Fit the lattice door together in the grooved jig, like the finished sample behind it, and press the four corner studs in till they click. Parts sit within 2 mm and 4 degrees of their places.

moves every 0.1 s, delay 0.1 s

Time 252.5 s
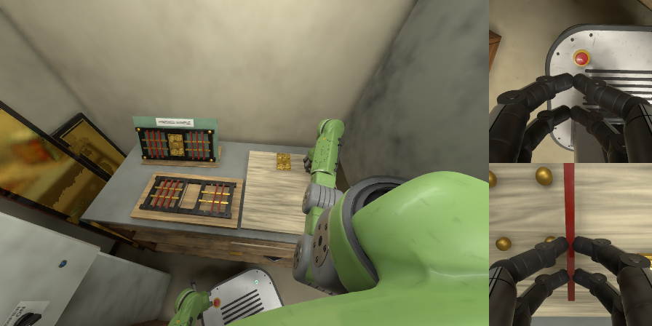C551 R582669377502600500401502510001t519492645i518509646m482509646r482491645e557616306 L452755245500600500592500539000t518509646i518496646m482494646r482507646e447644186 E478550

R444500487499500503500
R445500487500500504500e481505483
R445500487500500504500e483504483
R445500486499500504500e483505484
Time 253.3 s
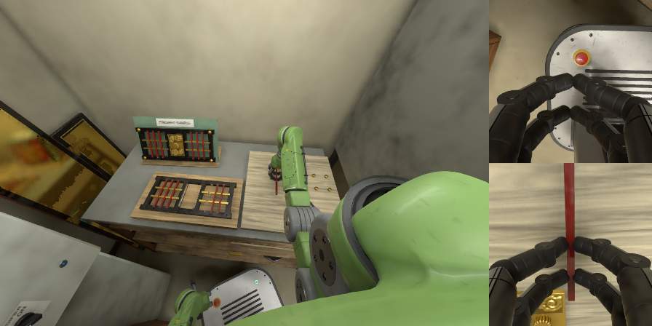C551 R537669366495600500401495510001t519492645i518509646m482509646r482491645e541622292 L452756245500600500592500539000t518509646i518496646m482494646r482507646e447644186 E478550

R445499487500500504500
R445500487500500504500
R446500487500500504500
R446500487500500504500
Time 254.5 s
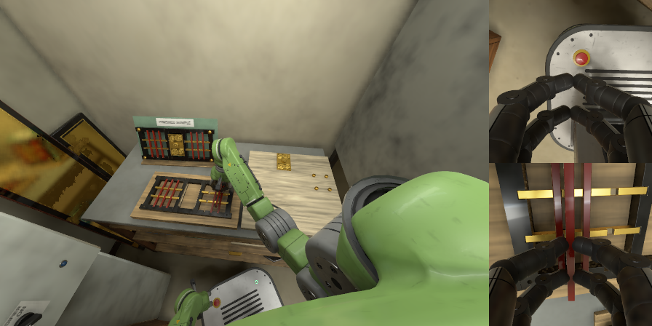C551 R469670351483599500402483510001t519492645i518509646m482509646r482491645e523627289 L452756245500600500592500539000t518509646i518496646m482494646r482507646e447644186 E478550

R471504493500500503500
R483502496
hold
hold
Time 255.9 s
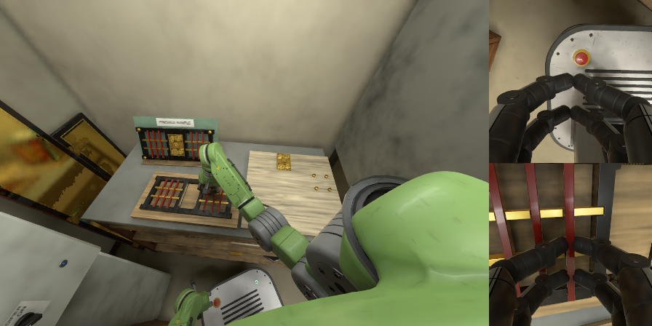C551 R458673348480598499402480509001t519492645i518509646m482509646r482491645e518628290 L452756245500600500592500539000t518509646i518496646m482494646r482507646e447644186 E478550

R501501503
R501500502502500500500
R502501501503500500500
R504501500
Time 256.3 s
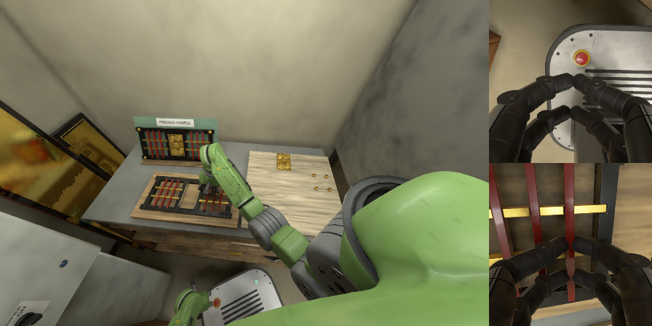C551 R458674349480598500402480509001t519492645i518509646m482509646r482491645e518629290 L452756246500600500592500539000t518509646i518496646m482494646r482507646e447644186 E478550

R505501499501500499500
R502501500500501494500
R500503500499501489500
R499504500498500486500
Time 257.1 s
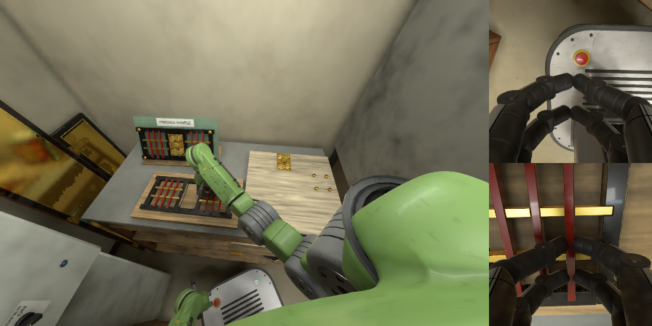C551 R458676349500600500400500509001t519492645i518509646m482509646r482492645e511624293 L452756245500600500592500539000t518509646i518496646m482494646r482507646e448644186 E478550

R501502496
R501502496
R501502497
R501503498
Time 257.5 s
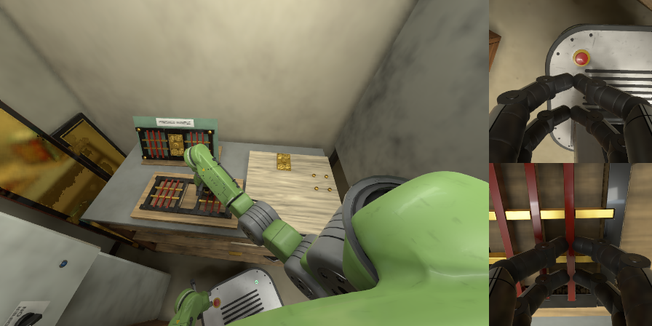C551 R458676348500600500400500509001t519492645i518509646m482509646r482492645e511624293 L452756245500600500592500539000t518509646i518496646m482494646r482507646e448644186 E478550

R501504500
R501503501i500462472m500462473r500535477
hold
hold
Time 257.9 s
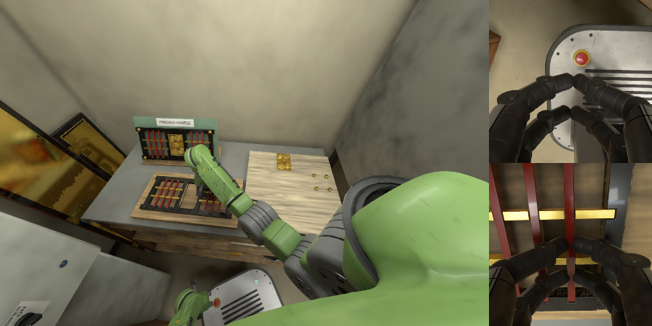C551 R458677349500600500400500509001t519492645i518509646m482509646r482492645e511624294 L452756246500600500592500539000t518509646i518496646m482494646r482507646e448644186 E478550

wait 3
Rt500517491i500471482m500472483r500526485
Rt500505498i500491496m500491496r500508497
Rt500499500i500501500m500501500r500499500
Rt500499500i500501500m500501500r500499500
Rt500498500i500501500m500501500r500499500
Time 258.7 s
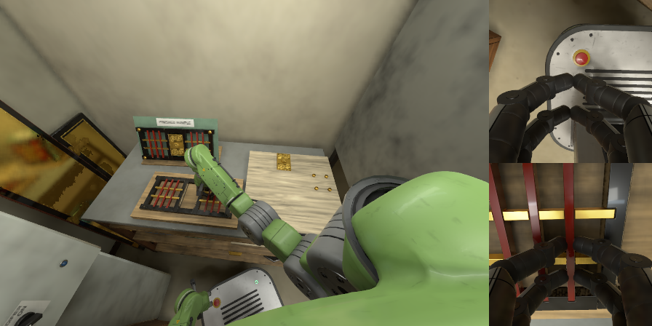C551 R458677349500600500400500509005t519490646i518511646m482511646r482490646e511624294 L452756246500600500592500539000t518509646i518496646m482494646r482507646e448644186 E478550

Rt500498500i500501500m500501500r500498500
Rt500497500i500502500m500502500r500497500
Ri500502499m500503499
Rt500499499m500502499r500496500
Ri500501500m500501500
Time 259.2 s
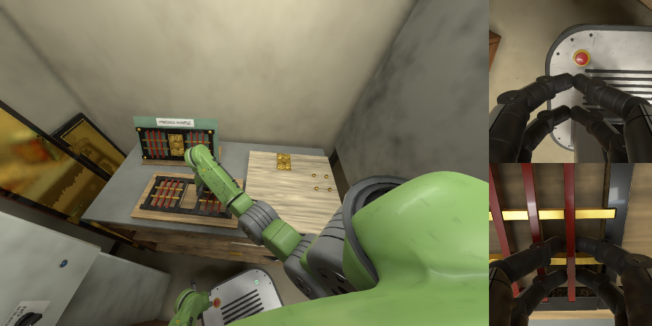C551 R458677349500600500400500509010t519487646i518513646m482513646r482489645e511624294 L452756246500600500592500539000t518509646i518496646m482494646r482507646e448644186 E478550

R502498499
R502492499r500496501
R501485499r500496501
R500476500t500500501r500498501
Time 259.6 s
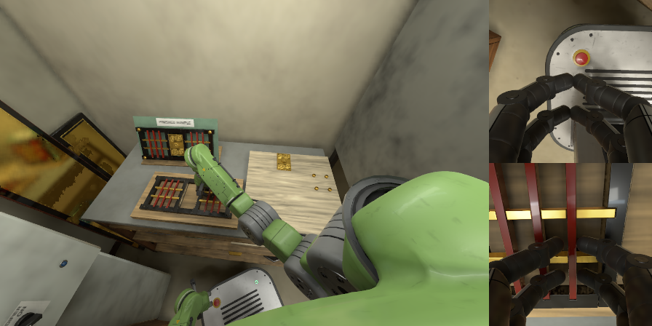C551 R458674349500600500400500509011t519487645i518514646m482514646r482485645e511623293 L452756245500600500592500539000t518509646i518496646m482494646r482507646e448644186 E478550

R500473499t500499501i500501500m500501500
R500481499t500498501
Ri500502501m500502501
hold
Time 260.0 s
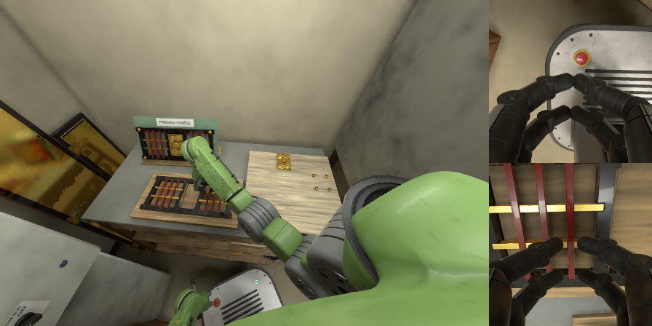C551 R458667348500600500400500509013t519486646i518515646m482515646r482485646e511620294 L452756246500600500592500539000t518509646i518496646m482494646r482507646e448644186 E478550

hold
Rt500498501i500501500m500501500r500499501
Rt500489504i500510503m500510503r500490504
Rt500473506i500529505m500529505r500471506
Rt500455502i500546502m500546502r500454502
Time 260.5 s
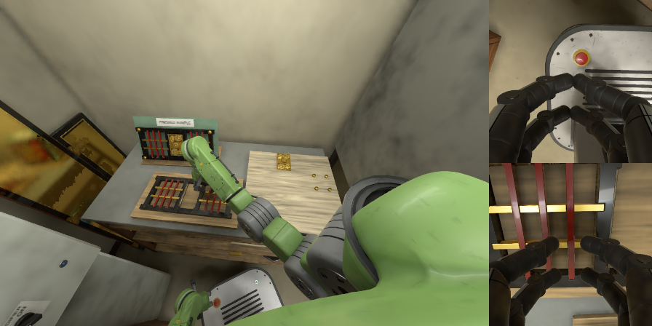C551 R458667348500600500400500509026t519479649i518521648m482521648r482479649e510620294 L452756245500600500592500539000t518509646i518496646m482494646r482507646e448644186 E478550

Rt500453497i500548497m500548497r500452497
hold
Rt500484496
Ri500506498r500494498
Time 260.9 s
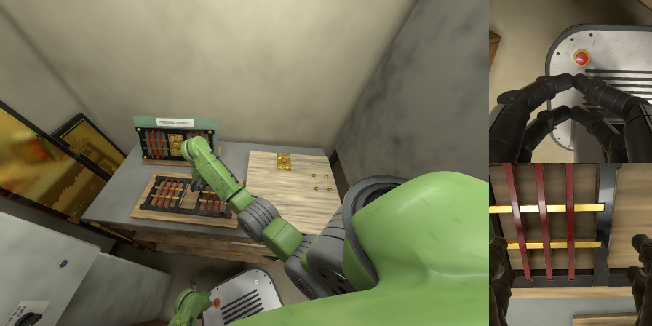C551 R458667348500600500400500509126t519428648i518571648m482571648r482430648e510620294 L452756245500600500592500539000t518509646i518496646m482494646r482507646e448644186 E478550

Rm500502499
R503499500t500507499i500498499m500498499r500502499
R509500504t500506500i500496500m500496500r500504500
R517500509t500508500i500493500m500493500r500507500
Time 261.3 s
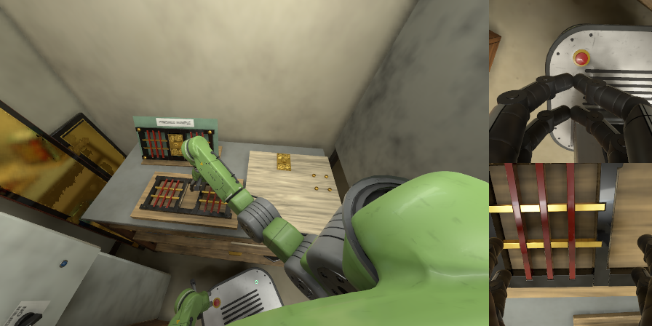C551 R459667349500600500400500509124t519431647i518571647m482571647r482429647e511620294 L452756245500600500592500539000t518509646i518496646m482494646r482507646e448644186 E478550

R530501516t500509500i500489500m500489500r500511500
R541501522t500510500i500489500m500489500r500511500
R548501526i500490499m500490499r500510499e520498505 Le500501500
R550501527500501500500t500505499i500490499m500490499r500510499e519497506
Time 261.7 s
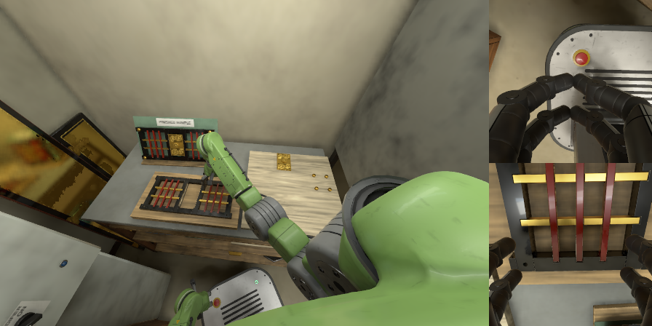C551 R474668358500600500400500509101t519442647i518558647m482558647r482442647e518620296 L452756245500600500592500539000t518509646i518496646m482494646r482507646e448644186 E478550

R550501527t500504500i500489500m500489500r500510500e518498508
R550501527t500506500i500488499m500488499r500512499e517499510
R550502527t500507500i500487494m500487494r500512494e516498511
R550502528t500508500i500488490m500488490r500512491e516497513
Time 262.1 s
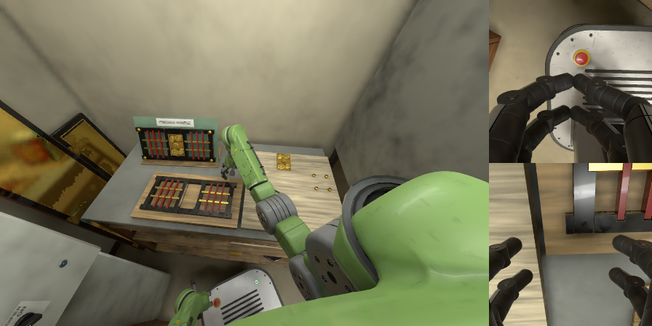C551 R495669370499600500400499510080t519448647i518544645m482544645r482456645e525620300 L452756245500600500592500539000t518509646i518496646m482494646r482507646e447644186 E478550

R550501527501501499500t500508499i500487485m500487485r500513485e516496514
R550501527t500509496i500489489m500489489r500512489e516496517
R550501527t500509492i500490494m500490494r500511493e516494518
R550501527t500509489i500497498m500497498r500503498e517492520
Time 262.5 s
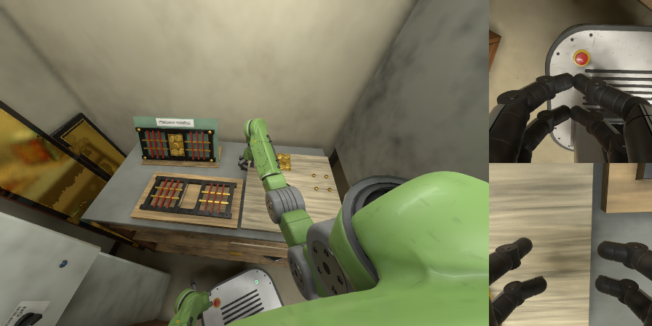C551 R515670381500600500401500511054t519460643i518529631m482529631r482471631e531618307 L452756245500600500592500539000t518509646i518496646m482494646r482507646e447644186 E478550

R550501527t500512488i500496500m500496500r500504500
R550501527t500510492r500502500
R550500527501501500500t500509495m500498500
R549499527t500498501i500495498m500495498r500506498
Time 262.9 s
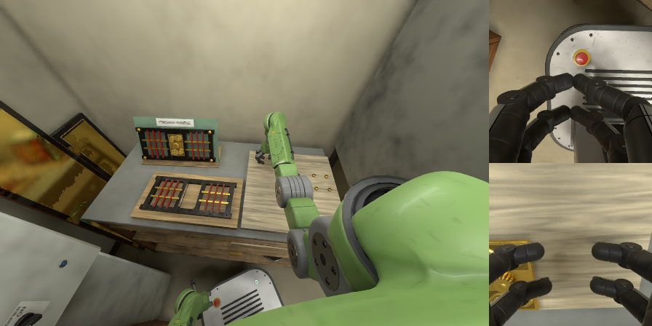C551 R533670392500600500401500511039t519471632i518526631m482526631r482474631e537615314 L452756245500600500592500539000t518509646i518496646m482494646r482507646e447644186 E478550

R547499526t500503500i500499500m500499500r500501500
R543499524
R532499517501501499500i500502501m500502501
R520498511t500501499
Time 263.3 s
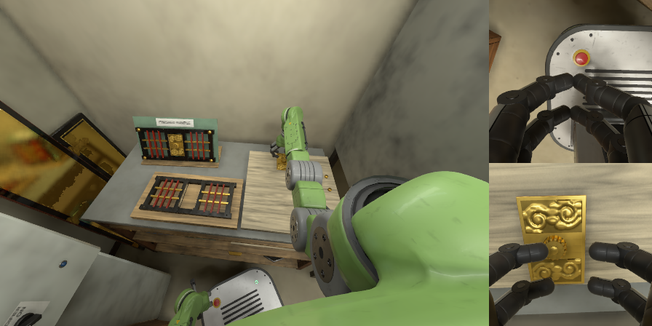C551 R553671403499600500401499512033t519475631i518524631m482524631r482476631e547608326 L452756245500600500592500539000t518509646i518496646m482494646r482507646e447644186 E478550

R509499504i500501500r500499500
R503498501
hold
hold
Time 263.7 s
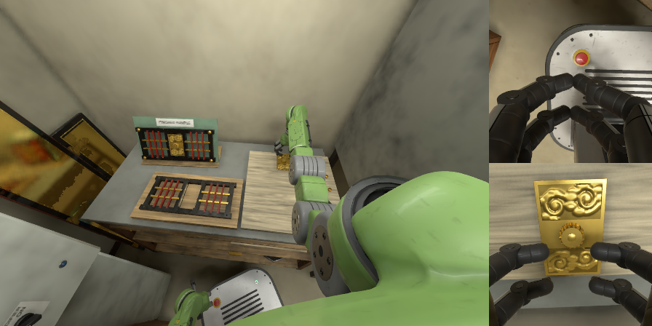C551 R556670404500600500401500512034t519475631i518525631m482525631r482475631e548607328 L452756245500600500592500539000t518509646i518496646m482494646r482507646e447644186 E478550

hold
hold
R498499499
hold
R498499498
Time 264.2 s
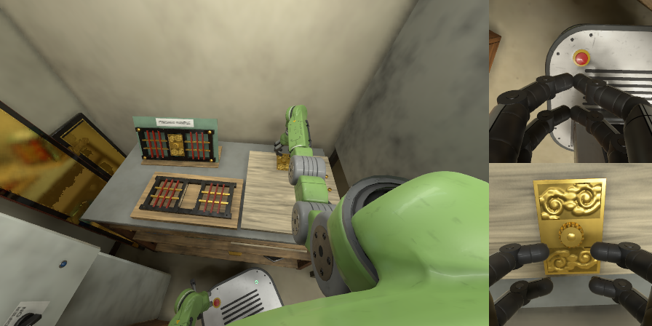C551 R555671404500600500401500512034t519475631i518525631m482525631r482475631e548607327 L452756245500600500592500539000t518509646i518496646m482494646r482507646e447644186 E478550

hold
hold
hold
R500502500
R500506500
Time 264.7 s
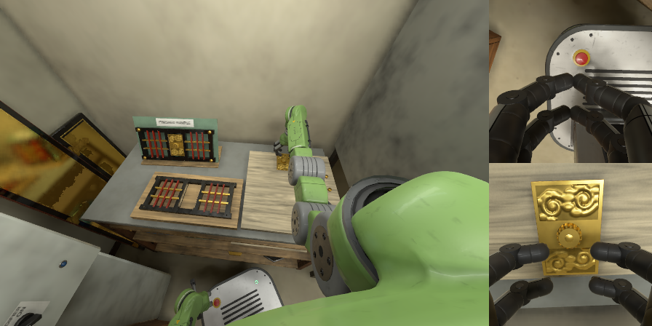C551 R555671404500600500401500512034t519475631i518525631m482525631r482475631e548607327 L452756245500600500592500539000t518509646i518496646m482494646r482507646e447644186 E478550

R501511500
R501515500500499500500
R500517500
R500516500
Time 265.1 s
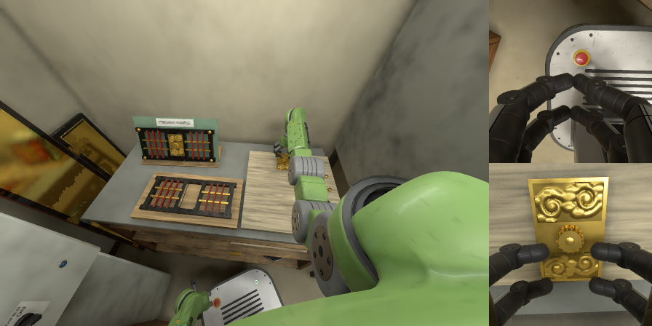C551 R555676405500600500401500511034t519475631i518525631m482525631r482475631e548609328 L452756245500600500592500539000t518509646i518496646m482494646r482507646e447644186 E478550

R500512499
R500508499t500503500i500497500m500497500r500503500
R500504499t500506500i500495500m500495500r500505500
R499502499t500505500i500495500m500495500r500505500
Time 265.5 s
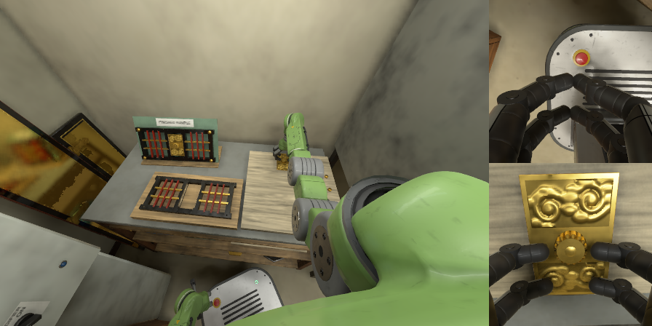C551 R555681405500600500401500511034t519475631i518525631m482525631r482475631e548610328 L452756245500600500592500539000t518509646i518496646m482494646r482507646e447644186 E478550

Rt500503500i500495500m500495500r500505500
Rt500497500i500500499m500495500r500505500
Rt500500499i500497499m500498499r500503499
R500500499t500504497i500492496m500494496r500506496
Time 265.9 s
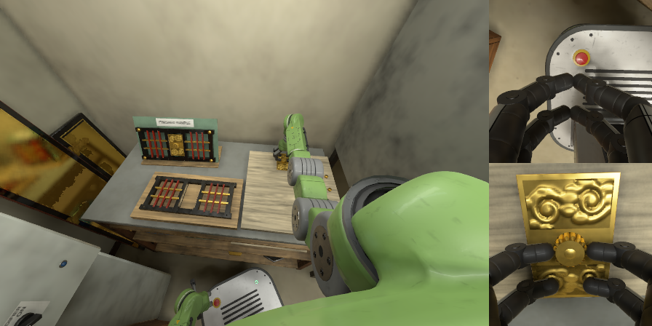C551 R555681405500600500401500511027t519478631i518522631m482518631r482481631e548610329 L452756245500600500592500539000t518509646i518496646m482494646r482507646e447644186 E478550

Rt500508496i500488494m500491494r500509494
Ri500488495m500491495r500509495
Rt500509497i500487495m500492497r500508497
Rt500510497i500486495m500495499r500505499
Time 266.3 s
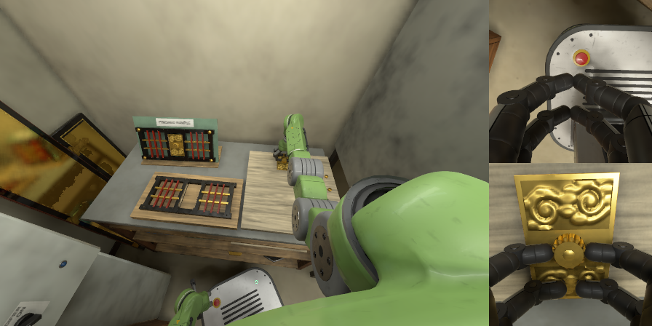C551 R555682405500600500401500511025t519479630i518520630m482510626r482490626e548611328 L452756245500600500592500539000t518509646i518496646m482494646r482507646e447644186 E478550

R500498499m500497500
R500498498t500507497i500490496m500502502r500498502
Rt500504498i500493497m500505503r500495503
R500499499i500494498m500506503r500494503
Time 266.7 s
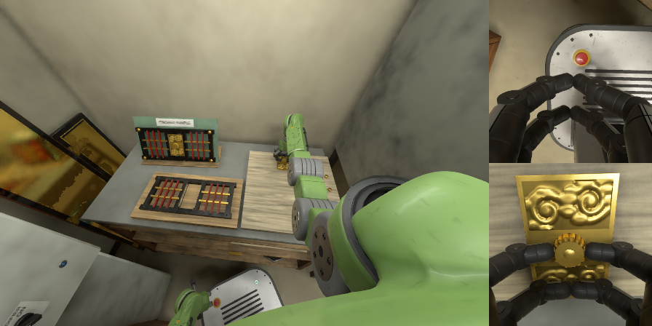C551 R555681405500600500401500511024t519479631i518520631m482508626r482492626e548611328 L452756245500600500592500539000t518509646i518496646m482494646r482507646e447644186 E478550

Rt500503499
Ri500495499
R500497499
R500492499t499504498i500494497
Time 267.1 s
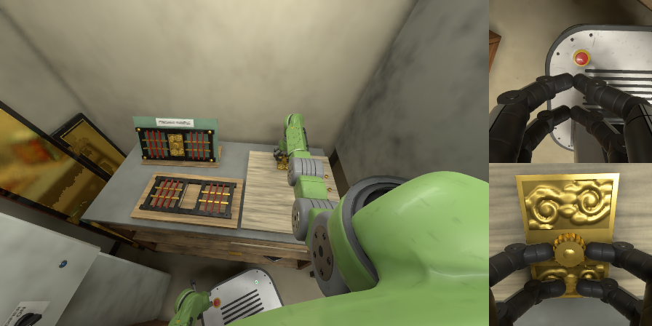C551 R556681405500600500401500511026t519479631i518520631m482513628r482488628e548610328 L452756245500600500592500539000t518509646i518496646m482494646r482507646e447644186 E478550

R497486498i500493497
R493480495t500505498
R483479491m500499500r500501500
R471482486t500506498i500492497m500498500r500502500e486501487 Le500501500
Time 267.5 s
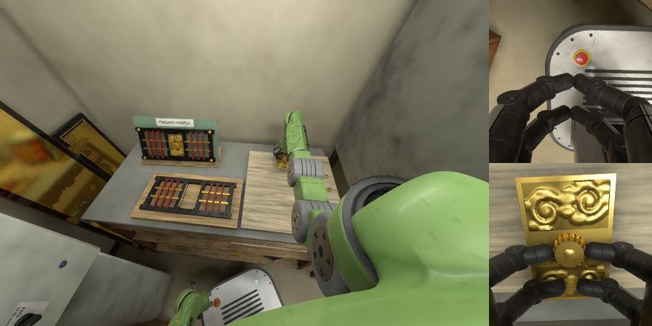C551 R554675404500600500401500511025t518479631i518520631m482513629r482487629e546610326 L452756245500600500592500539000t518509646i518496646m482494646r482507646e447644186 E478550

R459489480t500506497i500490496m500497499r500503499
R452494477t500507497i500489495m500496498r500504498
R448497475i500488495
R448498475t500508496m500497498r500503498
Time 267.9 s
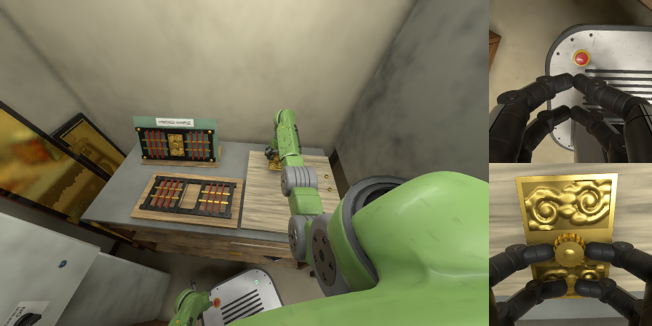C551 R537671396500600501401500511025t519479631i518520631m482510627r482490627e538614317 L452755245500600500592500539000t518509646i518496646m482494646r482507646e447644186 E478550

R448499475
R448500475t500507497i500489495m500499500r500501500
R448500475t500506497i500490495m500501501r500498501
R448500475t500505498i500491496m500502502
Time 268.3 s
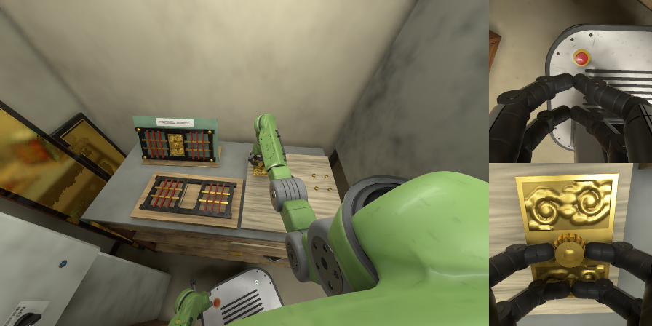C551 R516671386501600501401500511024t519479631i518520631m482508626r482492626e530618310 L452755245500600500592500539000t518509646i518496646m482494646r482507646e447644186 E478550

R448499476t500504498i500493497m500504502r500496502e481502488
R448500475t500504498i500494498m500504502r500496502e481501489
R448499476500499501500t500503498i500495498m500504501r500496502e481501490
R449500475m500503501e481502491
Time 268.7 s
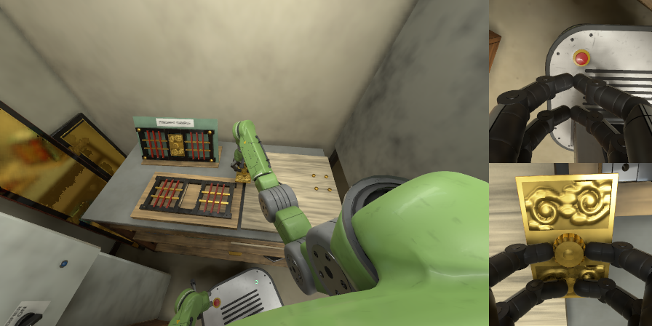C551 R494672376501600501401501511025t519479631i518520631m482511629r482488628e522620305 L452756245500600500592500539000t518509646i518496646m482494646r482507646e447645186 E478550

R449499476
R449499476
R449499476t500504498i500494497m500499499r500501499
R449499475t500505498i500492496m500498499r500502499
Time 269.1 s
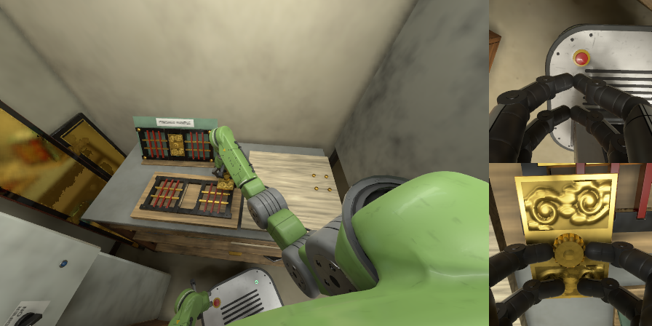C551 R475672367500600501401500511026t519479631i518520631m482514629r482487629e516620302 L452756245500600500592500539000t518509646i518496646m482494646r482507646e447644186 E478550

R450499475t500506497i500491495m500496498r500503498
R449499476t500508497i500489495m500495498r500505498
R451500477500499501500i500488495m500495498r500505498
R453502477t500509496i500487494m500496498r500505498
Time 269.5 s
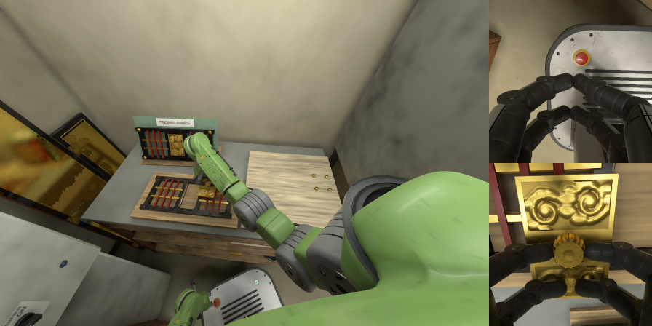C551 R451672356501600501401500511024t519479630i518520631m482509627r482490627e503618300 L452756245500600500592500539000t518509646i518496646m482494646r482507646e447644186 E478550

R461503481
R472502486t500507497i500488495m500499500r500501500
R485501492i500490496m500501501r500498501
R495500496t499506497i500491496m500503501r500497501
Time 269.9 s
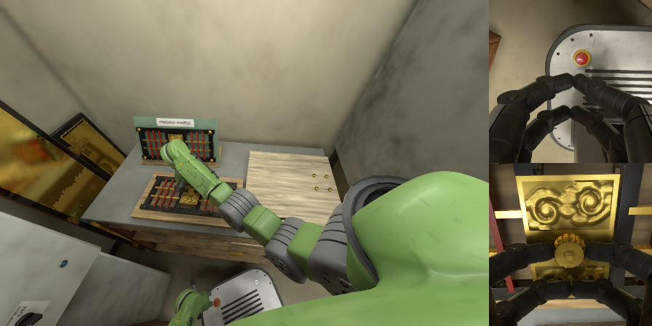C551 R437673349501600501400501510024t519479631i518520631m482507626r482493626e496616300 L452756245500600500592500539000t518509646i518496646m482494646r482507646e448644186 E478550

Rt499503498i500494498m500505502r500494502
Rt500503499i500495499m500506503r500494503
Rm500504502r500496502
Ri500495498
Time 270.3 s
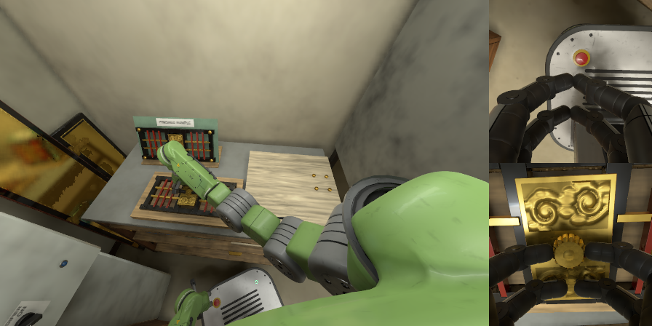C551 R436673349500600501400500510025t518479631i518520631m482512628r482488628e495616299 L452756245500600500592500539000t518509646i518496646m482494646r482507646e448644186 E478550

hold
R502500500i500494497
Rt500504498m500499500r500501500
R502500500i500493497m500499499
